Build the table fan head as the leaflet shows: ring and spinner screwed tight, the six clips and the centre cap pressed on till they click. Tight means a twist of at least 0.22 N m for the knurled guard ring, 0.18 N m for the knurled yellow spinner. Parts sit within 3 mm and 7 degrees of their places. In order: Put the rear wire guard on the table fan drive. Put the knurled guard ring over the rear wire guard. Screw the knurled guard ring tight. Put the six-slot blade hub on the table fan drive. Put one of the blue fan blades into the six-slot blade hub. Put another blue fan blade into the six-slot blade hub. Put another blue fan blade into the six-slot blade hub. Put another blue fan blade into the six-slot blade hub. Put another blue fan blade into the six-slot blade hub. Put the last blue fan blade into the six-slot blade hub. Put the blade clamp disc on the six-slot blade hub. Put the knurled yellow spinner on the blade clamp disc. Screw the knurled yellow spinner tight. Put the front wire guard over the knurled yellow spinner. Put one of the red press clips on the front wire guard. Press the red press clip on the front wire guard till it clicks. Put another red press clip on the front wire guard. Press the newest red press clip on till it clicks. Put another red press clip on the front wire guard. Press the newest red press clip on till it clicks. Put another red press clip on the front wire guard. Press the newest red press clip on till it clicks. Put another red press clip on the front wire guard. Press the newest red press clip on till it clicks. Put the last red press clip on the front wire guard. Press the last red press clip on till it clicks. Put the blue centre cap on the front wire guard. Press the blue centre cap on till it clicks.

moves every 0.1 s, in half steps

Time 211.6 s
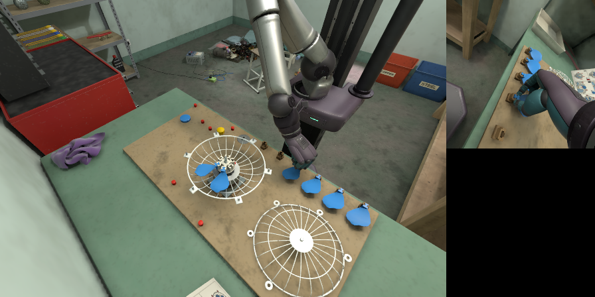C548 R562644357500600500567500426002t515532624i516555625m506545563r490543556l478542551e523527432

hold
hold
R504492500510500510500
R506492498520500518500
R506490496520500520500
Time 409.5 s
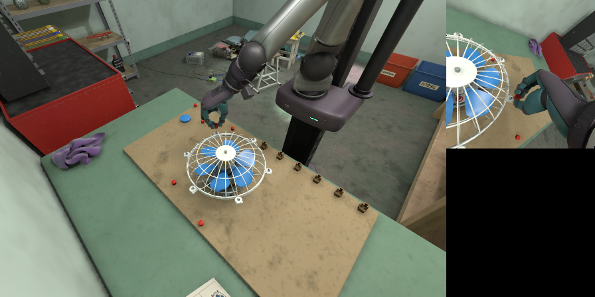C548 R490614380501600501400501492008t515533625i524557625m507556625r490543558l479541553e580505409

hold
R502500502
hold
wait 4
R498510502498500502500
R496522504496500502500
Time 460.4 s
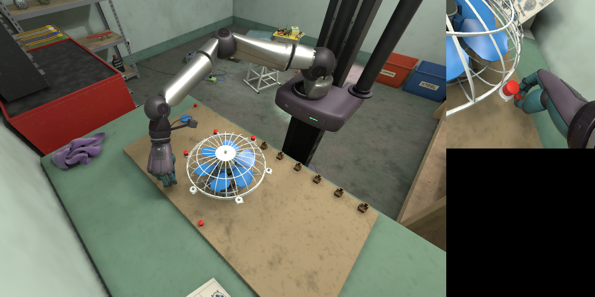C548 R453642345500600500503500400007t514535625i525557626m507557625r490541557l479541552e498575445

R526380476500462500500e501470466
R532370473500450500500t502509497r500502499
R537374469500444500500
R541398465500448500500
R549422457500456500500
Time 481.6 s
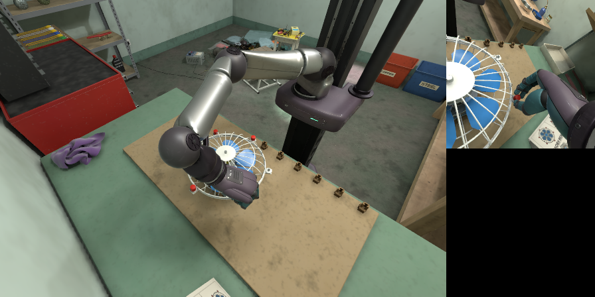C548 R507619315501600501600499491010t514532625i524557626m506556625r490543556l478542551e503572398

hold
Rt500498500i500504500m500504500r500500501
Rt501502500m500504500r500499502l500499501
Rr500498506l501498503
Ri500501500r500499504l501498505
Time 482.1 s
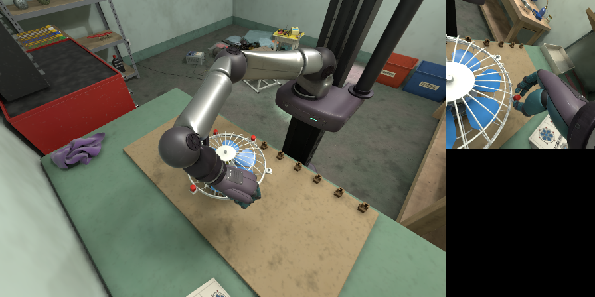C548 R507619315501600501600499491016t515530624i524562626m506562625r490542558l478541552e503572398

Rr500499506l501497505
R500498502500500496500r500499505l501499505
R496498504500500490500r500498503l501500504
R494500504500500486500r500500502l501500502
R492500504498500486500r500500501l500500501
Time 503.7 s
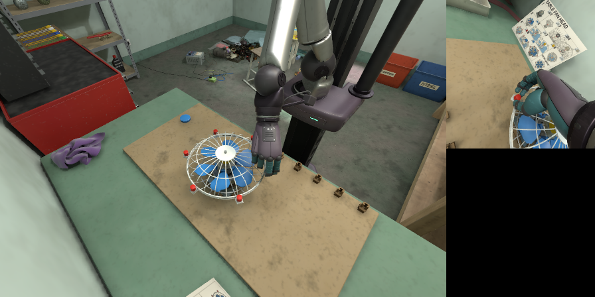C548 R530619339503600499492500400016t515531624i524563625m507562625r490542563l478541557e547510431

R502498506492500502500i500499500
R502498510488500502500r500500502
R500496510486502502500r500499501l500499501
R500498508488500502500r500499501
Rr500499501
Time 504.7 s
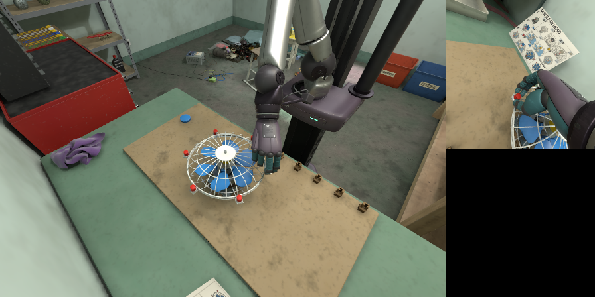C548 R530619340501600491492491401012t515533624i524560625m507560626r490540566l479539559e543513437

R500498502t500504500i500495500m500495500
Rt500504500i500501500m500501500
Rt500504498i499498499m500497498
Rt501514495i498492497m499492496r500500498l500501498
Rt502522491i498487495m499486494r500500497l500500497
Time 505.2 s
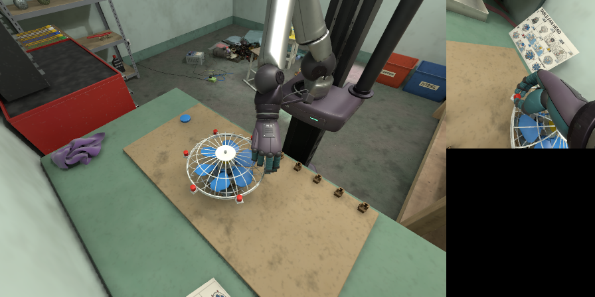C548 R530619340501600491492491401007t515537624i524559625m506558625r490540565l479539558e543513437

Rt502524490i498486495m499487494l501500497
Rr500500497l501500498
Rr500500497l501501498
Rt503523490r500500497l500500498
Rm499488494r500500497l500500498
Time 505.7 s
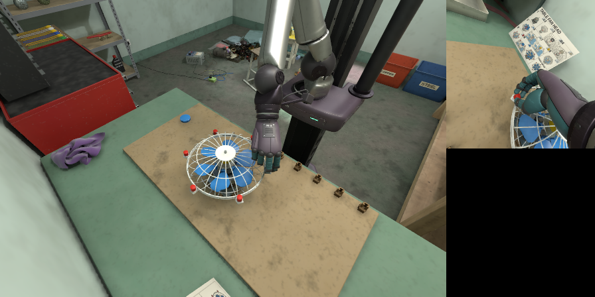C548 R530619340501600491492491401005t515538623i525558625m506557625r491540561l479540555e543513437

hold
Rr500501497l500501498
R502500502
R502504504
R504508504i496487495r499501499l500501499
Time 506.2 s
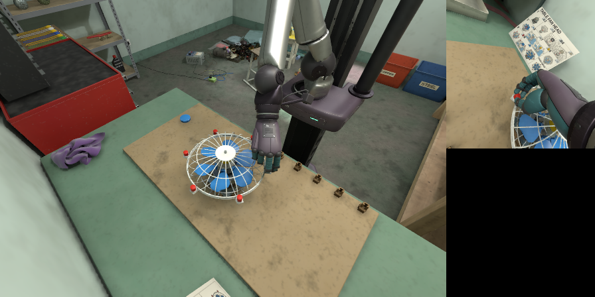C548 R530619340501600491492491401004t515538623i525558625m506556625r491541557l479541552e543513437

R504512504
R504514504500500498500
R502514504500500494500i497486494m500490495r500501499l500501499
R500512504500500490500
R502512502506500494500
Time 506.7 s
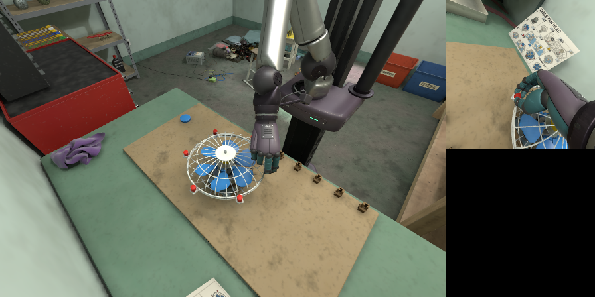C548 R530620340504599490491491401004t515538623i524559625m506556624r490542556l478542551e541514438

R506510502512500502500
R510510502508500512500
R510510504498500514500
R508510508488500508500
R504510510486498496500
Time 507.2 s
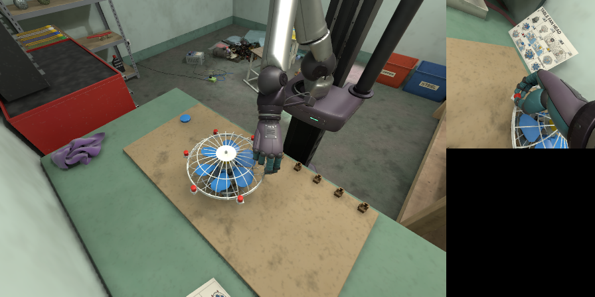C548 R530620340498599490492490401004t515538623i524559625m506556624r490542556l478542551e544512436

R502510508494498492500
R502508504504500492500
R502502500508500496500
R502494500
R502492500
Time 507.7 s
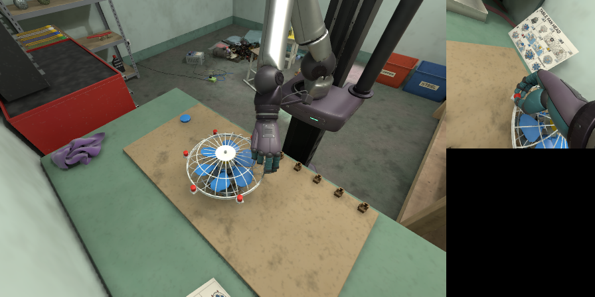C548 R530620340502600490491491401004t515538623i524559625m506556625r490542556l478542551e542513438

R502490500
R502490500t502521491i497484494r500501499
hold
hold
hold
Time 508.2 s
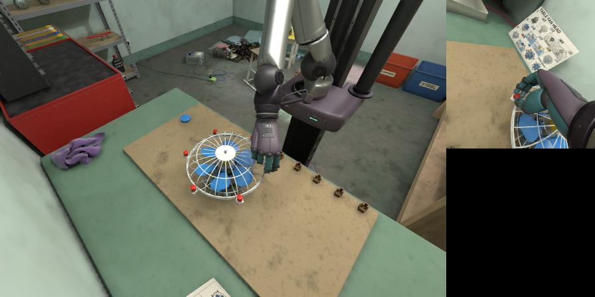C548 R530619340502600491491491401004t515538623i525558625m507556625r490543556l478542551e543513438

hold
hold
hold
Rt501512496i497493497m499495498
Rt501500500i500500501m500499500
Rt500498500i500502500m500502500
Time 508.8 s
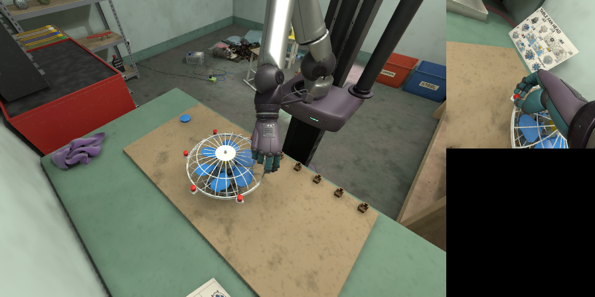C548 R530619340502600491491491401007t515536624i525559626m506557626r490543555l478542551e543513438

Rt500496500i501504500m501504500
Rt500494500i500506499m500507499r500499502l500499501
Ri499505500m500508500r500498506l501497503
Rm500504500r500499504l501498506
Ri499501500r500497504l501498505
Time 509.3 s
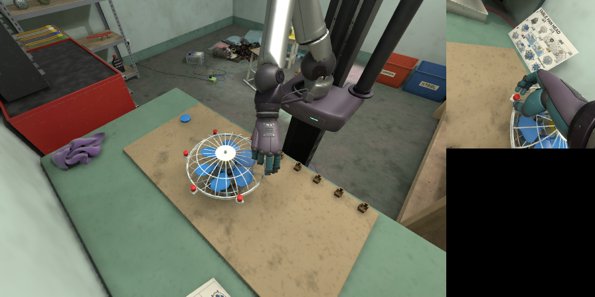C548 R530619340502600491492491401020t515530624i524565625m507565625r490541560l479540555e543513438

Rr500499505l500500502
Rl500500502
R502494502r500501503l500500502
R502486502
R502478502r500500501l500500502
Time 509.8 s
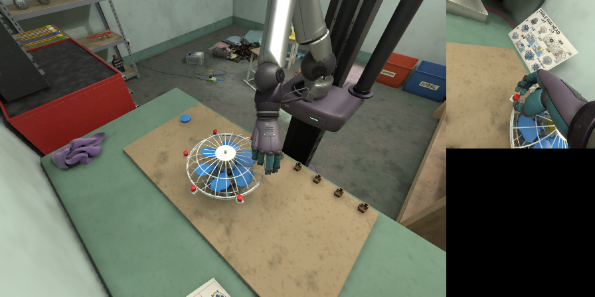C548 R530617340502600491491491401020t515529624i524565625m507565625r490540565l479539558e543512438

R500474502
R500476502
hold
hold
hold
hold
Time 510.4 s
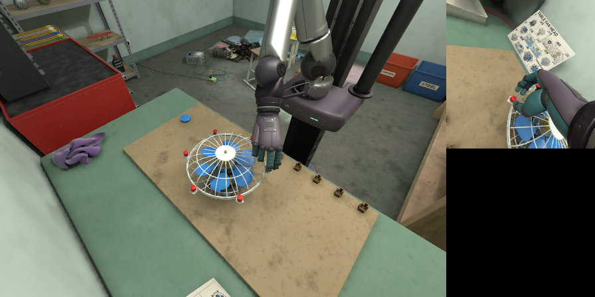C548 R530614340502600491491491401020t515529624i524565625m507565625r490540566l478539560e547511439

R492486514t500487500i499513500m500513500
R480472528t500478500i499521500m500521500
R457454551502500500500
R441444573t500489500i500510500
R422448595e537502573
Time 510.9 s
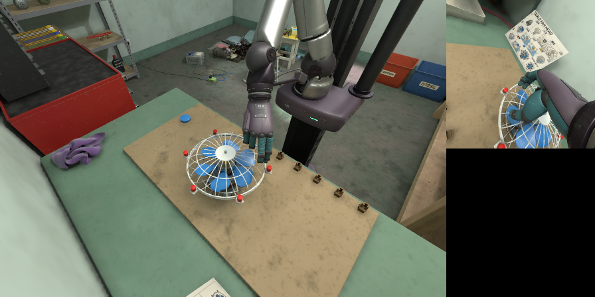C548 R523607348502600492492492401063t515508624i523586625m507586625r490540566l478539560e550511447

R412460609502500500500e527510574
R404478616504500500500e513518572
R402490618e499526568
R400496618504500500500e491530564
R400498618504500502500
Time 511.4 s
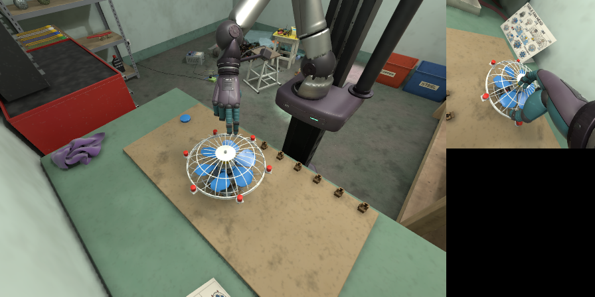C548 R502603372502600493491493401064t515508624i524586625m507586625r490540566l478539560e553515462

R400500620504500502500
R402502620504500502500
R402504620504500500500
R402510618506500500500
R404526614
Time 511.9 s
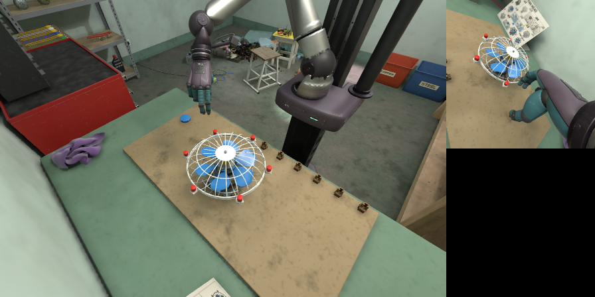C548 R482604397501600496492496400064t515508624i524586625m507586625r490540566l478539560e549522473

R408548609506500500500
R416574599
R425592591504500502500
R431604585504500502500
R435608581
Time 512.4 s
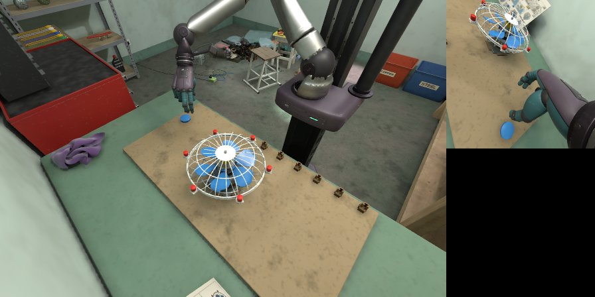C548 R464620417501600498492498400064t515508624i524586625m507586625r490540566l478539560e538535480

R439604575504502502500
R445598567
R453582557
R463568547502500502500
R473548536
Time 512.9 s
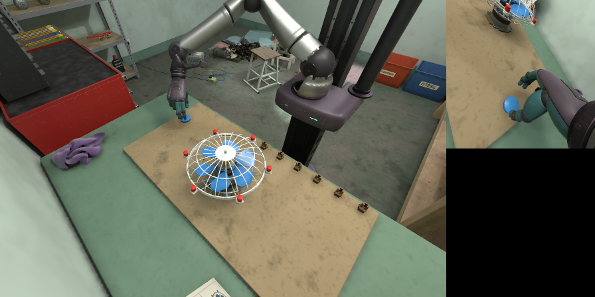C548 R453639430500600499491499400064t515508624i524586625m507586625r490540566l478539560e528550485

R482534524
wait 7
R502498498
hold
hold
hold
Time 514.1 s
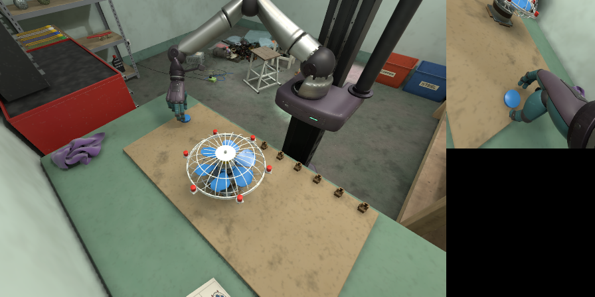C548 R451642432500600500491500400064t515508624i524586625m507586625r490540566l478539560e526553485

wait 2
R504512498
R504526498
R506536498
R504534498
R504522498
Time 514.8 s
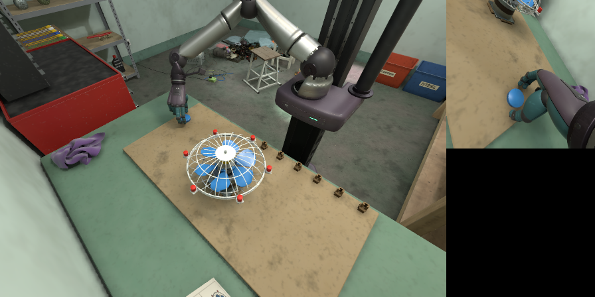C548 R452647431500600500491500400064t515508624i524586625m507586625r490540566l478539560e525556485

hold
hold
hold
hold
Rt500506500i500495500m500495500
hold
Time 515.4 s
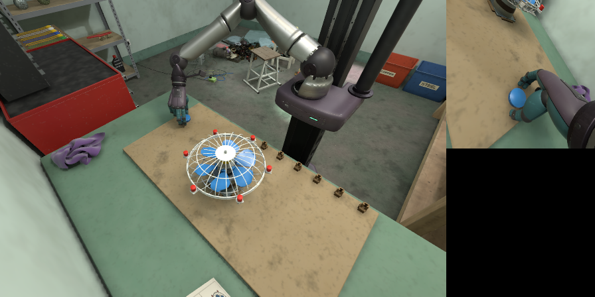C548 R452649431500600500491500400058t515510624i524584625m507584625r490540566l478539560e525556486

Rt500506500i500495500m500495500
Rt500505500i500495500m500495500
Ri500495500m500495500
Rt500504500i500495500m500495500
Rt500504500i500495500m500495500
Rt500499500i500495500m500495500
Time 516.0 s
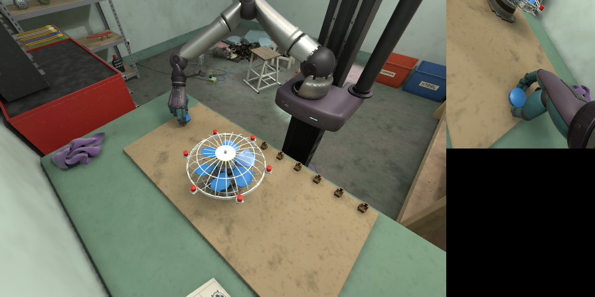C548 R452648431500600500491500400045t515516624i524576626m507576625r490540566l478539560e525556486

Rt500501500i500499500m500499500
Rt500507499i500498499m500499499r500500499l501500499
Rt501513498i500496499m500498499r500500497l501500497
Rt501514498i499494499m499495499
Rr500500497l501500497
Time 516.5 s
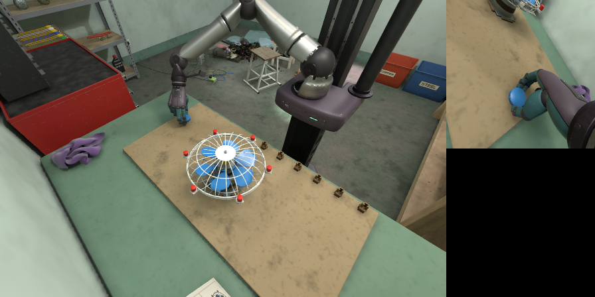C548 R452649431500600500491500400042t515518624i524575625m506576625r490540563l479539557e525556486

Ri499493499m500493498r500500497l500500498
Rt501512498l500500498
Rr500500497l500500498
hold
Rm500494499r500501497l500501498
hold
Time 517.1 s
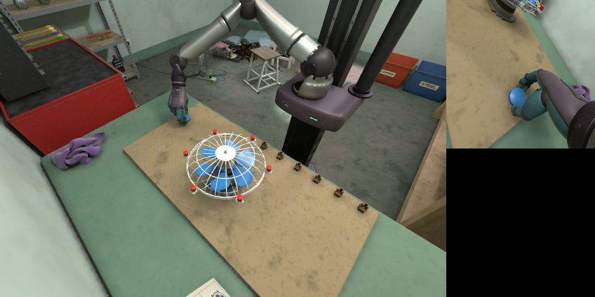C548 R452649431500600500491500400042t515518624i524575625m506575625r491540559l479540553e525556486

R504490498
R504478496r499501499l500501498
R510456484
R516438470
R527412452500498500500t500513498r500501499
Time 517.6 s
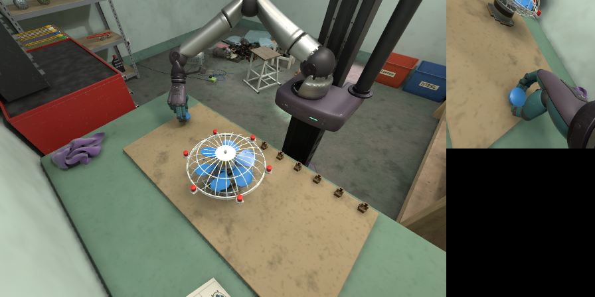C548 R453645430500600500491500400042t515518624i524575625m506575625r490541557l478541551e526553485

R535392441
R541378433500496498500e536424473
R543372427e539424469
R543374423500496500500
R545376419500496500500
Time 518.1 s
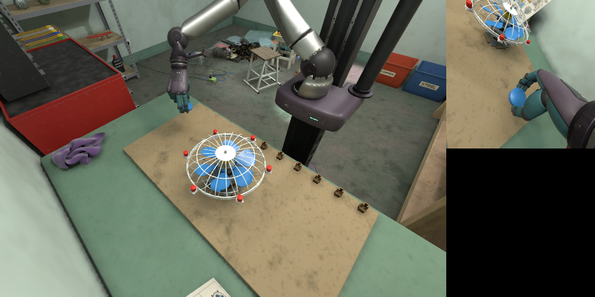C548 R460619416500600500493500400042t515518624i524575625m506575625r490542556l478541551e534537479

R554392407500496500500
R562412393500496500500
R568444379500496500500
R572468369498496500500
R574488365498496500500
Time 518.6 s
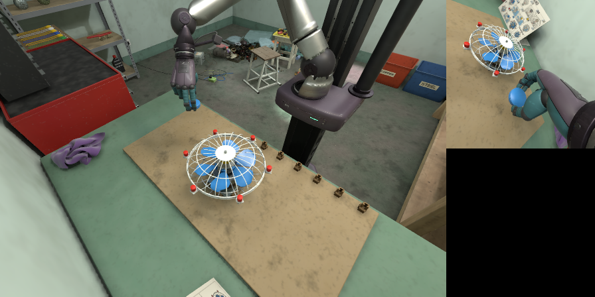C548 R471603396500600500496500400042t515518624i524575625m506575625r490542556l478541551e540525468

R576496365498496500500
R576500365500496500500
R576502365500496500500
R572504373
R568506383498498500500
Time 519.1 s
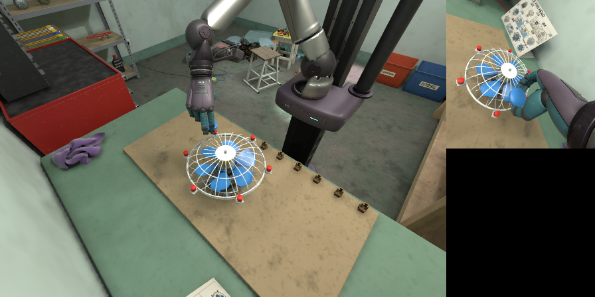C548 R486603368500600500499500400042t515518624i524575625m506575625r490542556l478541551e539519455

R558506401498498500500
R549506417
R537504439
R527502456
R516500476
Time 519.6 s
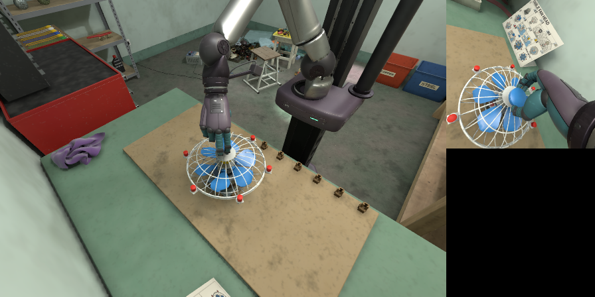C548 R497604348500600500500500400042t515518624i524575625m506575625r490542556l478541551e537517445

hold
hold
hold
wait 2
Rt502513498i499493499r500501500
R500500502
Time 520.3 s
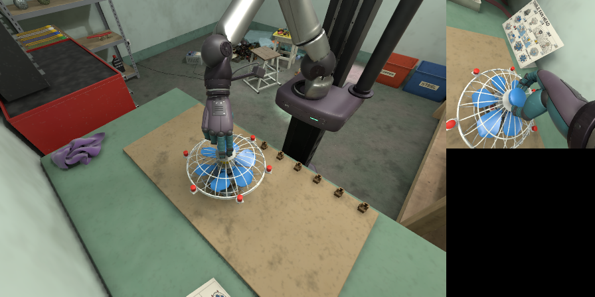C548 R498604347500600500500500400042t515518624i524575625m506575625r490542556l478541551e537517444

hold
hold
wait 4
R502504504
R502512506500500502500
R502516506
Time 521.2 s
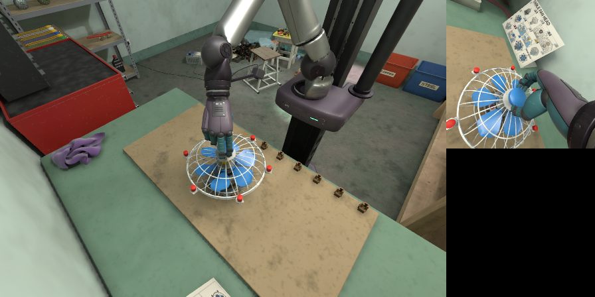C548 R498605347500600500500500400042t516518624i524575625m506575625r490543556l478541551e536517444

R502516504
R502514502
R502512502t500513498
R502508502
hold
